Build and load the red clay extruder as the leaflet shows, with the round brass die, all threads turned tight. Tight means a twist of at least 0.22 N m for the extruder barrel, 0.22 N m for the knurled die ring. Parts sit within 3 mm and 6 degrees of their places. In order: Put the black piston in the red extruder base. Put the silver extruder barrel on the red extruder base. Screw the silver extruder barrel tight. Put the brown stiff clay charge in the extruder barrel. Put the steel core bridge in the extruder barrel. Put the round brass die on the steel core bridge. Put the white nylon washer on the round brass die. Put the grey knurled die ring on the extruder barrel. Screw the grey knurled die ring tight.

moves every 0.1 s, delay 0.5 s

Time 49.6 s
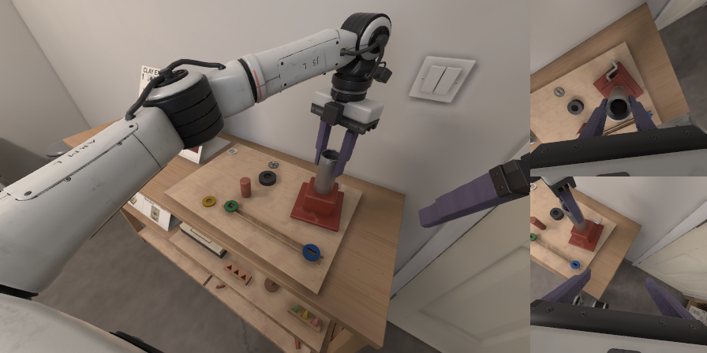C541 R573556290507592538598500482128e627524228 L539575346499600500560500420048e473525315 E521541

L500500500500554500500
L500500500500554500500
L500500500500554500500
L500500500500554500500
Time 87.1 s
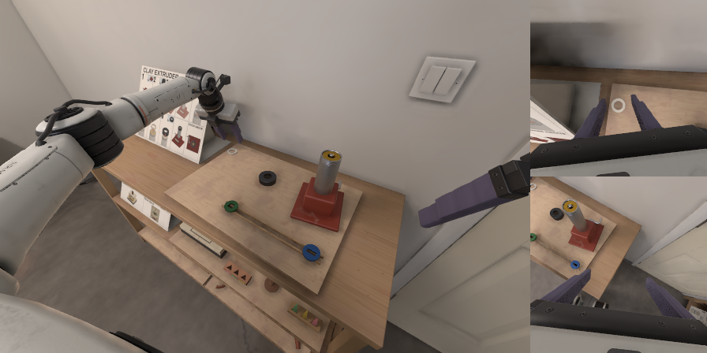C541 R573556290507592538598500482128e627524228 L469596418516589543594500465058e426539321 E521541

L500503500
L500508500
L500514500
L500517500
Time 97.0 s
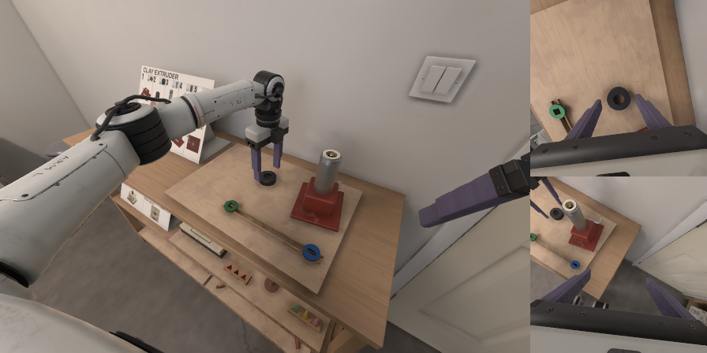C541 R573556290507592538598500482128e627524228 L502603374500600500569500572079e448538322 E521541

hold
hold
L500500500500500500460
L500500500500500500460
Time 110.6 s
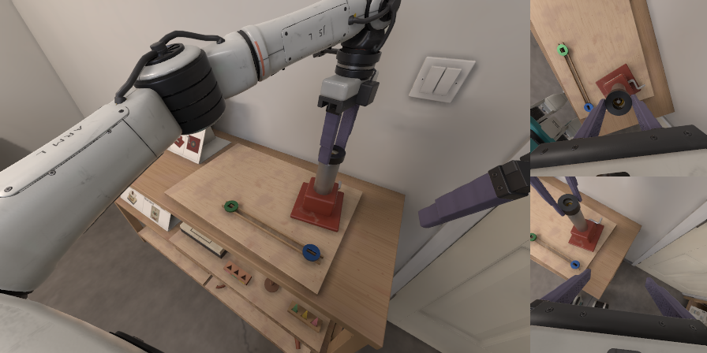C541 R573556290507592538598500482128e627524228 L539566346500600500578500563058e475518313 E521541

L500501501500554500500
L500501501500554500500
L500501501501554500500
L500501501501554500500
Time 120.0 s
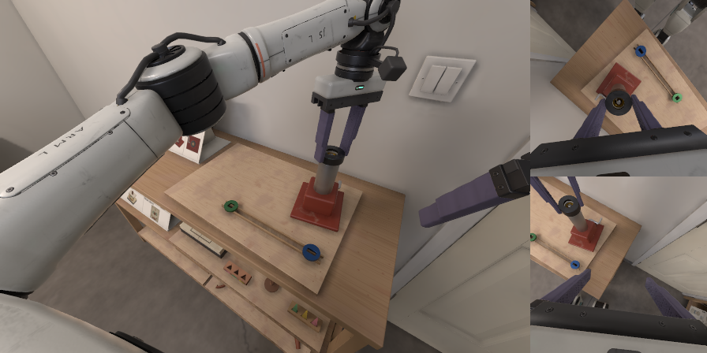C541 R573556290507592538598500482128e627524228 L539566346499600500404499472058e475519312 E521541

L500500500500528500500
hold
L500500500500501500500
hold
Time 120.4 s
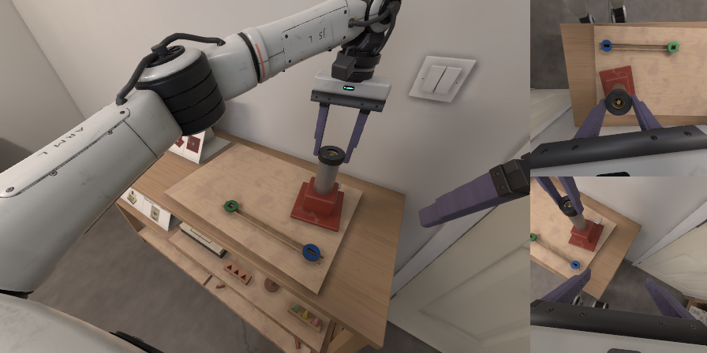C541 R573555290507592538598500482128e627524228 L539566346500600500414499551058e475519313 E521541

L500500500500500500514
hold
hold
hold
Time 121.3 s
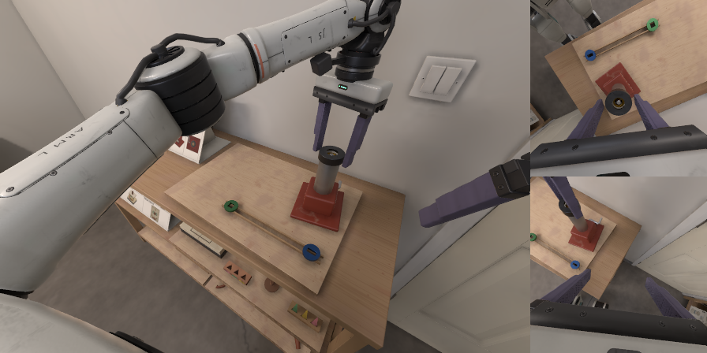C541 R573555290507592538598500482128e627524228 L539567346500600501436499577072e475519313 E521541

L500500500500447499500
L500500500500447499500
L500500500500446500500
L500500500500446500500
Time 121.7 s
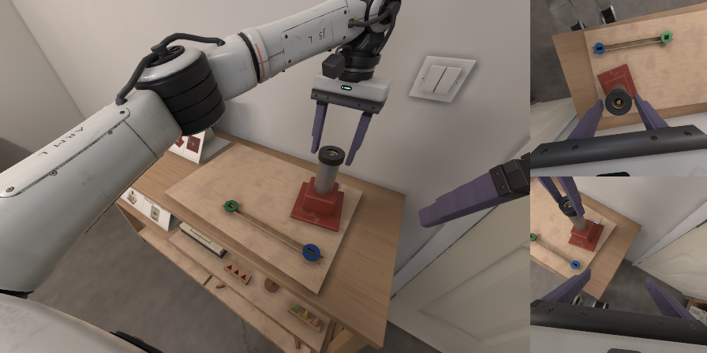C541 R573555290507592538598500482128e627524228 L539567346500600501413499550072e475519313 E521541

L500500500500446500500
L500500500500446499500e500504502
L500500500500446499500
L500500500500446500500
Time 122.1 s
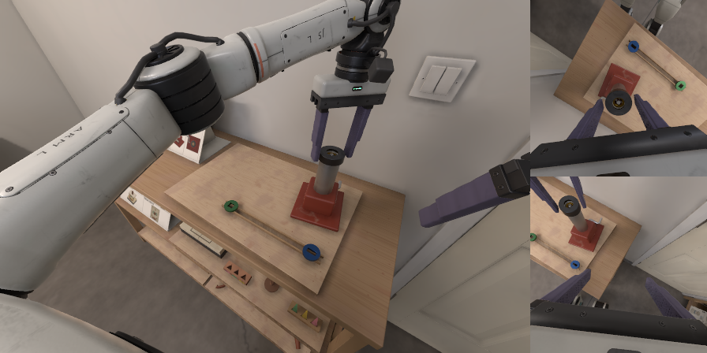C541 R573555290507592538598500482128e627524228 L539567346500600500404500471072e475519313 E521541

L500500500500447500500
L500500500500447500500
L499500500500446500500
L500499500500446500500
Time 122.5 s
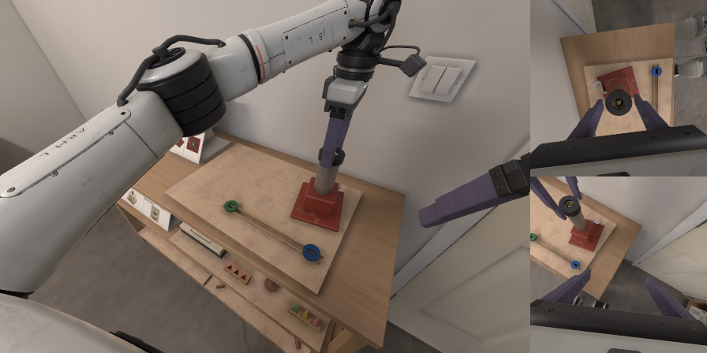C541 R573556290507592538598500482128e627524228 L539567346500600500457500410072e475519313 E521541

L500499500501446500500
L500500500501447500500
L500500501500447499500
L500500500500446499500
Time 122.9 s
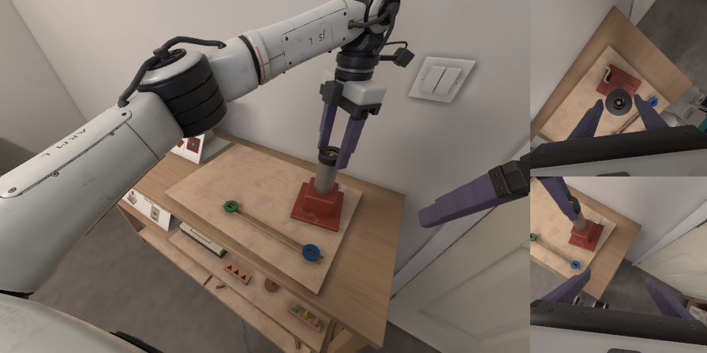C541 R573556290507592538598500482128e627524228 L539567346500600500538500407072e475519313 E521541

L500500500500446500500
L500500500500446500500
L501500499500446500500
L500500500500447500500
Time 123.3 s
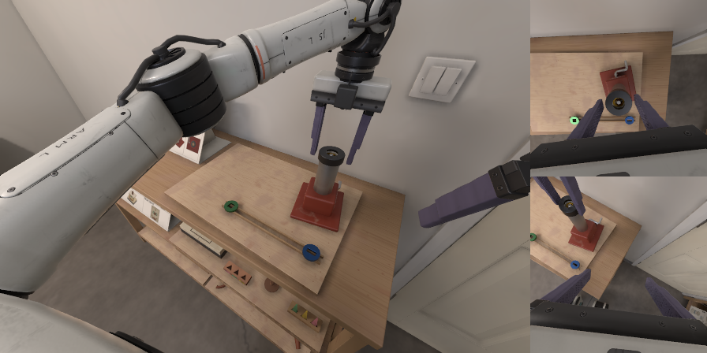C541 R573556290507592538598500482128e627524228 L539567346500600500594501465072e475519313 E521541

L500500500500447500500
L500500500500447500500
L500500500500452500500
L500500500500461500500
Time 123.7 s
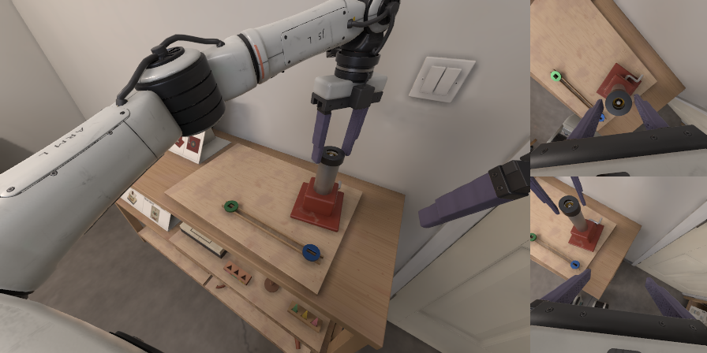C541 R573556290507592538598500482128e627524228 L539567346500600500589500546072e475519313 E521541

L500500500500477500500
hold
hold
L500501500500500500460
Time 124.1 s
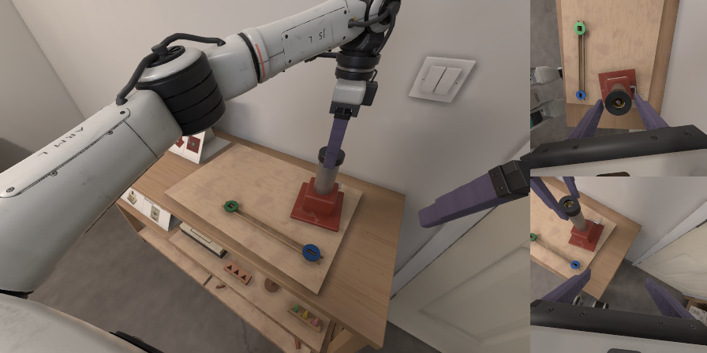C541 R573556290507592538598500482128e627524228 L539567346500600500528500596072e475519313 E521541

L500501500500500500460
L500500500500500500460
hold
L500500500500500500460
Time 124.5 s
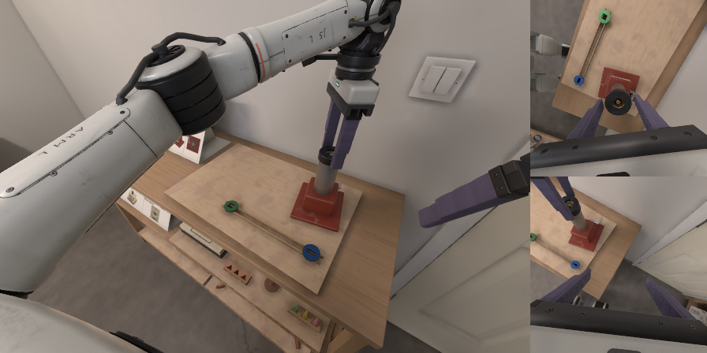C541 R573556290507592538598500482128e627524228 L539567346500600500499500600072e475519313 E521541

L500500500500501500490
L500500500500503500490
L500500500500515500490
L500500500500530500500
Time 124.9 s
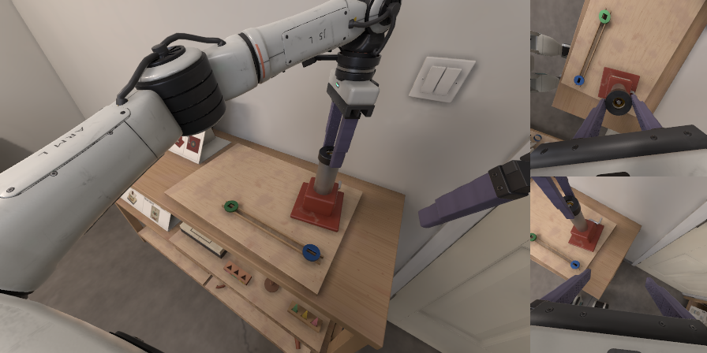C541 R573556290507592538598500482128e627524228 L539567346500600500499500600059e475519313 E521541

L500500500500541500500
L500500500500547500500
L500500501500550500500
L500500501500551500500
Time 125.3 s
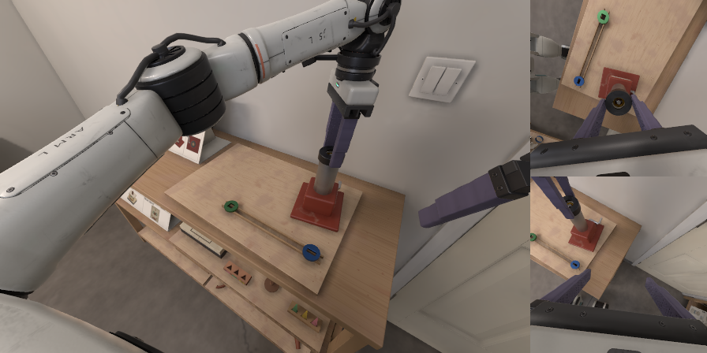C541 R573556290507592538598500482128e627524228 L539567346500600500505500600059e475519313 E521541

L500500501500550500500
L500500501500549500500
L500500501500544500500
L500500501500538501500
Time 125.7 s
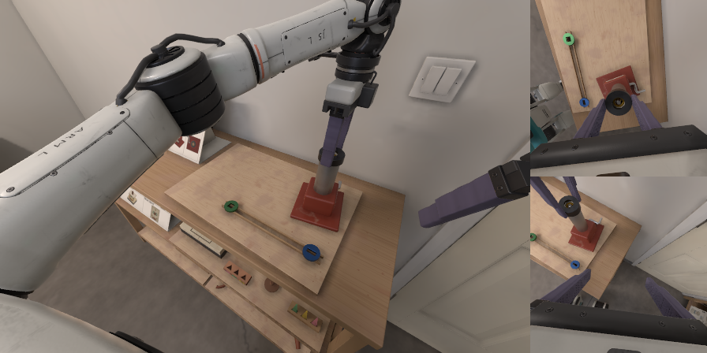C541 R573556290507592538598500482128e627524228 L539567346500600500564500577059e475519313 E521541

L500500501500533501500
L500500501500531500500
L500500501500530501500
L500500501500527501500
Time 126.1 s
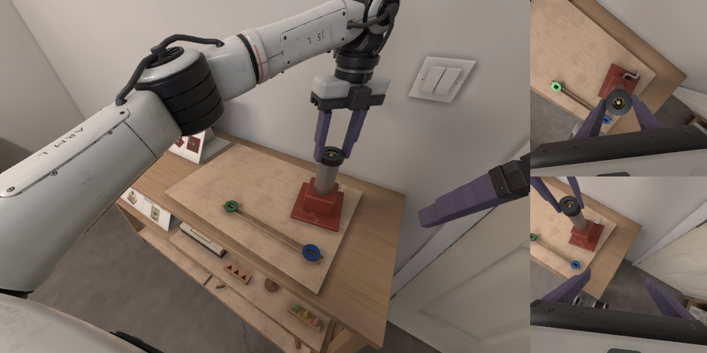C541 R573556290507592538598500482128e627524228 L539567346500600500599500511059e474519313 E521541

L500500501501517500500
hold
L499500499500503500500
hold
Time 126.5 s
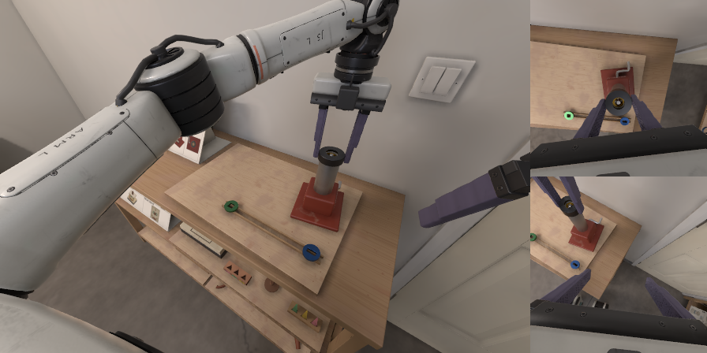C541 R573556290507592538598500482128e627524228 L539567346500600500592500462059e474519313 E521541

L499500499499501500522
hold
hold
L500500500
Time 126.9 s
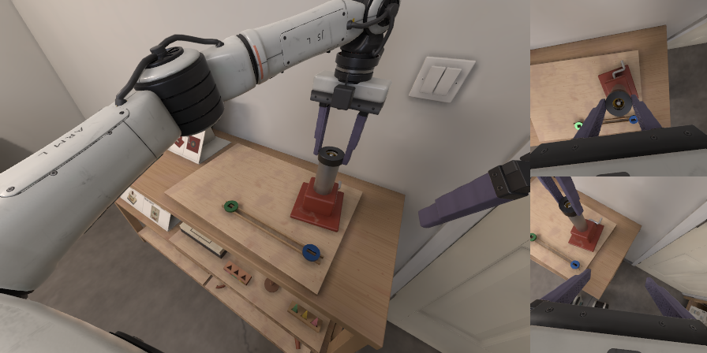C541 R573556290507592538598500482128e627524228 L539567346500600501583500445058e474519313 E521541

hold
hold
hold
L500493500
L499485500
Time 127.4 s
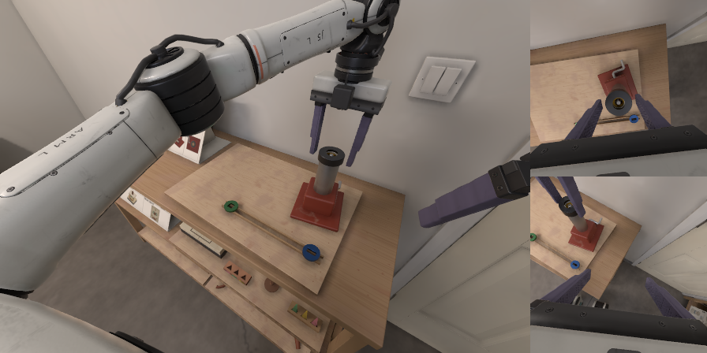C541 R573556290507592538598500482128e627524228 L539567346500600500583500444080e474519313 E521541

L496475497502500499500
L491470495503500498500
L482473492505500496500e464483509
L475480488507500494500e446481511
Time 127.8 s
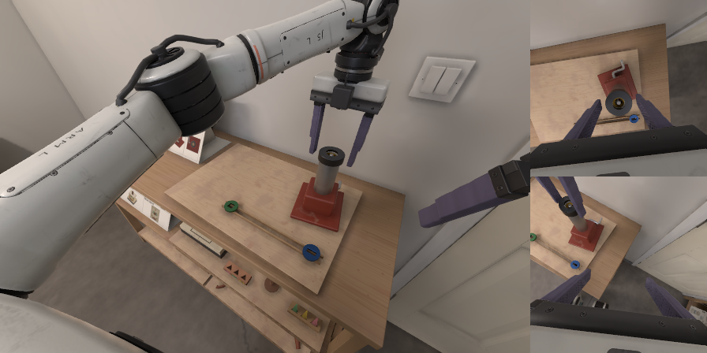C541 R573556290507592538598500482128e627524228 L539567346500600500583500444080e474519313 E521541

L468485484508500493500e439487510
L464487481508500492500e437495507
L461488480509500491500
L460489480509500491500
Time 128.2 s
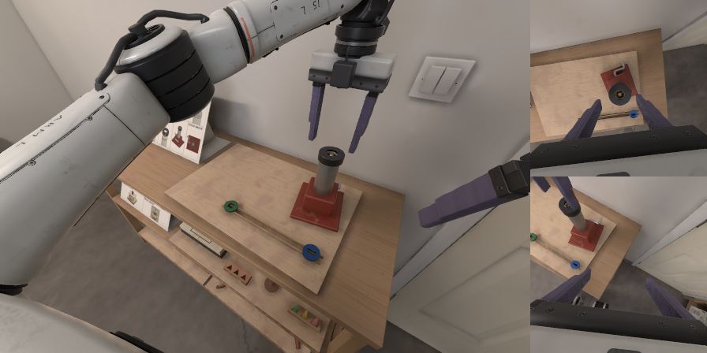C541 R573556290507592538598500482128e627524228 L536556345503600504583500444080e472514313 E521541

L465495482508500493500
L475503487506500494500
L486506492504500496500
L494504497
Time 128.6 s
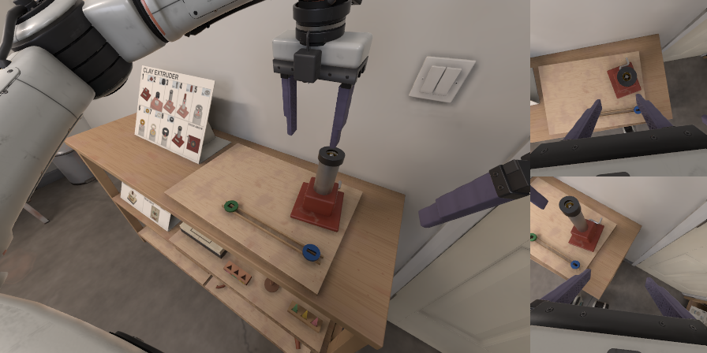C541 R573556290507592538598500482128e627524228 L522549337514597518582498443080e445508317 E521541

hold
hold
hold
hold
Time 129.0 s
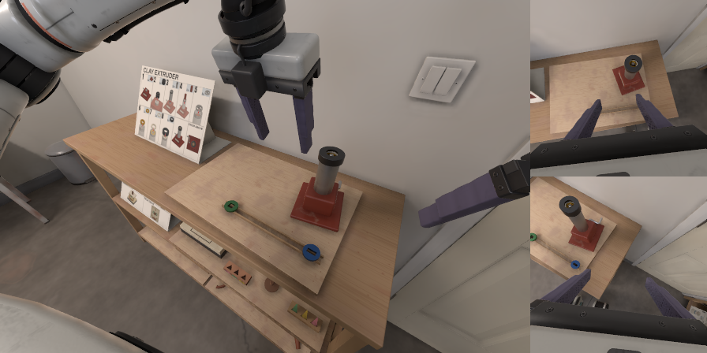C541 R573556290507592538598500482128e627524228 L509547331524592529582496443080e422511315 E521541

hold
hold
hold
hold
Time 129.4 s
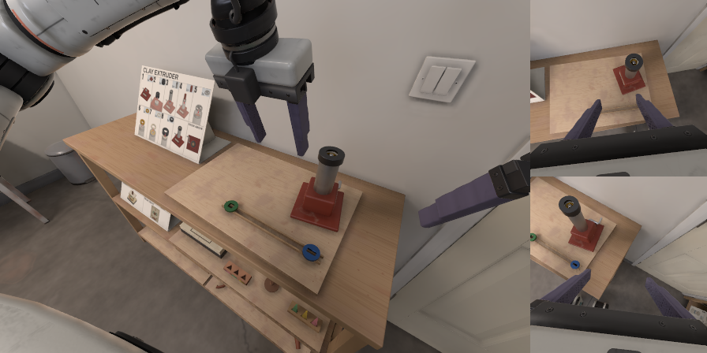C541 R573556290507592538598500482128e627524228 L508548330525592530582496443080e420511315 E521541

hold
hold
hold
hold
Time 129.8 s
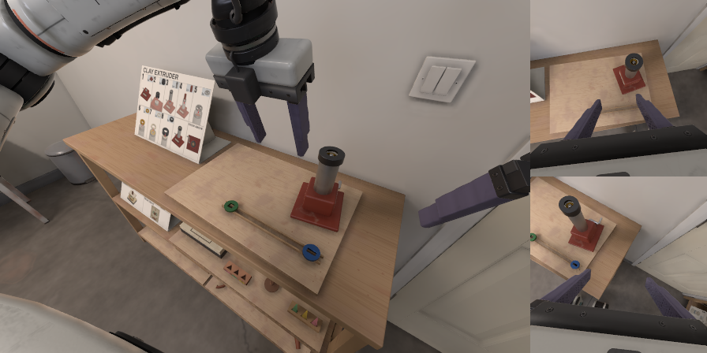C541 R573556290507592538598500482128e627524228 L508548330525592530582496443080e420511315 E521541

hold
hold
hold
hold
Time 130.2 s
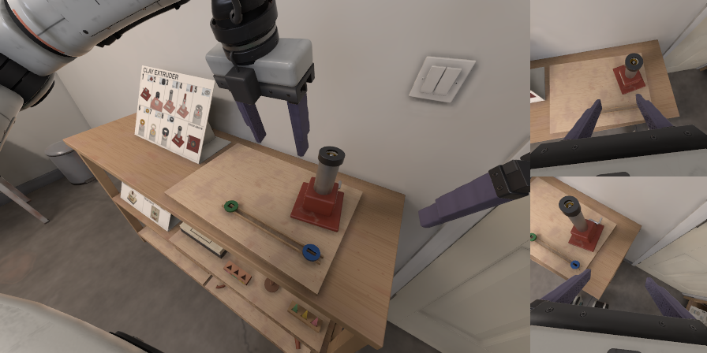C541 R573556290507592538598500482128e627524228 L508548330525592530582496443080e420511315 E521541

done
